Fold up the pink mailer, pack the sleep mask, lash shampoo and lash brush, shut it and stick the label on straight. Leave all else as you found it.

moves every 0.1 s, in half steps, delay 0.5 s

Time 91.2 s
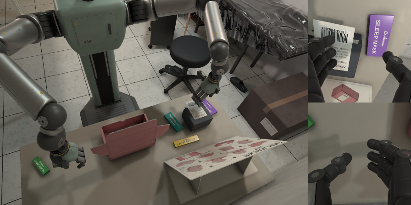C554 R432694309500600500593500538026t500477645i523521647m500521647r477521647e381601361 L585694401500600500585501552081t500550645i523451647m500451647r477451647e569602471

hold
hold
hold
hold
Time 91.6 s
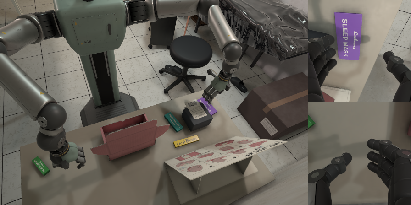C554 R432694309500600500593500538026t500477645i523521647m500521647r477521647e381601361 L602707411500600500583500555082t500551645i523451647m500451647r477451647e572612476

L500498500
L503510501
L508532497500498500500e501524477
L511540498e503532479
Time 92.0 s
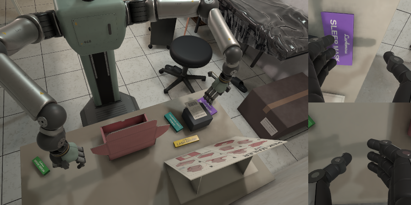C554 R432694309500600500593500538026t500477645i523521647m500521647r477521647e381601361 L602707411500600500583500555082t500551645i523451647m500451647r477451647e573613476

L504532499
L498522501
L497518502
L497514502
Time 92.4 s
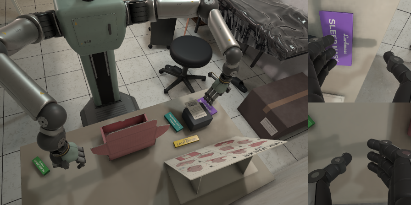C554 R432694309500600500593500538026t500477645i523521647m500521647r477521647e382601361 L603710410500600500583500556082t500551645i523451646m500451647r477451647e573615475

L498512504
Lm500499500r500499500
L498512504503500498500i500498500
Lm500498500
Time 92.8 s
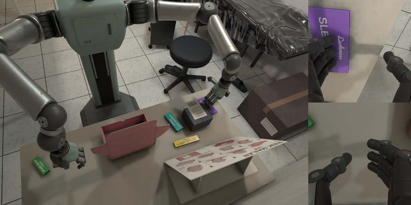C554 R432694309500600500593500538026t500477645i523521647m500521647r477521647e382601361 L604716410500600499583501556082t500551645i523451646m500451646r477451646e573619474

L498508504i500498501m500498501r500498501
L498504504
Li500498501
L497504502
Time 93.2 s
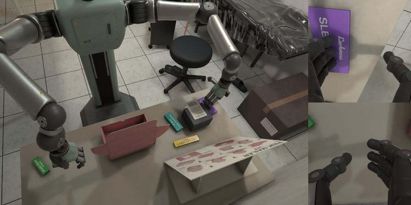C554 R432694309500600500593500538026t500477645i523521647m500521647r477521647e382601361 L604716410499600498583502556082t500551645i523451646m500451646r477451646e573619474

hold
Lr500499500
hold
L501506512
L509506528
L515506543
L517504549r500501500
L515498540i500503500m500503500r500502500
L509484523i500504500
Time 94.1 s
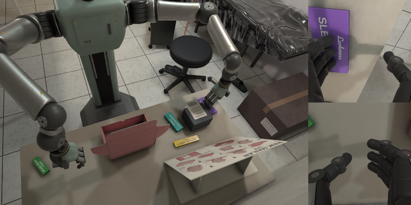C554 R432694309500600500593500538026t500477645i523521647m500521647r477521647e382601361 L604716410499600499583502556083t500551645i523450647m500450647r477450647e574619474

L500478507m500504500r500502500
L496484501m500501500
hold
hold
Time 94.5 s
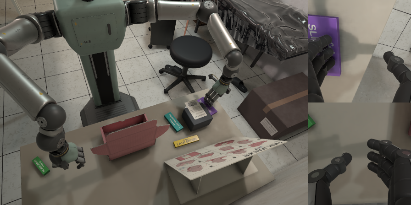C554 R432694309500600500593500538026t500477645i523521647m500521647r477521647e381601361 L607716418499600499583502556086t500551645i523447647m500447647r477448647e574620481

hold
L482484491i500499500r500499500
L464472476
L450470466
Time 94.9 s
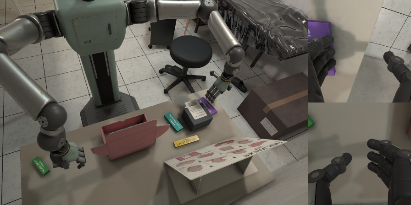C554 R432694309500600500593500538026t500477645i523521647m500521647r477521647e382601361 L608713419500600500583500556083t500551645i523450647m500451647r477450647e574619482

L446478467
L464486479
hold
L498498501
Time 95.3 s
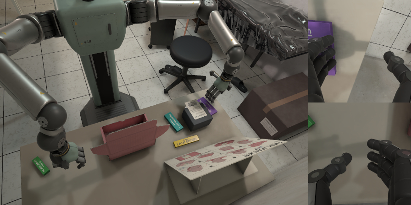C554 R432694309500600500593500538026t500477645i523521647m500521647r477521647e382601361 L606711417500600499583500556083t500551645i523450647m500451647r477450647e574618481

hold
L500500500
L515510497
L529520497
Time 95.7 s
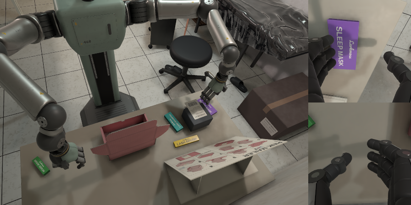C554 R432694308500600500593500538026t500477645i523521647m500521647r477521647e382601361 L597708412500600500583500556083t500551645i523450647m500451647r477450647e574617479

L528526498
L518524498
L506520501
L498516501
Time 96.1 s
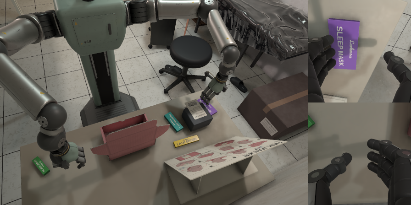C554 R432694309500600500593500538026t500477645i523521647m500521647r477521647e382601361 L598708412500600500583500556083t500551645i523450647m500451647r477450647e574617478

L497514502
L497512502
L497512502
Lm500499500
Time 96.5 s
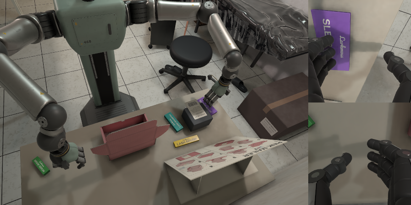C554 R432694309500600500593500538026t500477645i523521647m500521647r477521647e382601361 L604714411500600500583500556083t500551645i523450647m500451647r477450647e574619475

hold
Lm500498500
hold
L499508503
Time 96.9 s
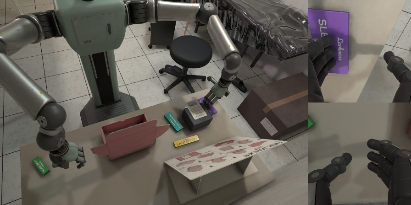C554 R432694309500600500593500538026t500477645i523521647m500521647r477521647e382601361 L604716411499600499583501556083t500551645i523450646m500451646r477450646e574620475

L499504503
Lm500498501
L497504502m500498501
hold
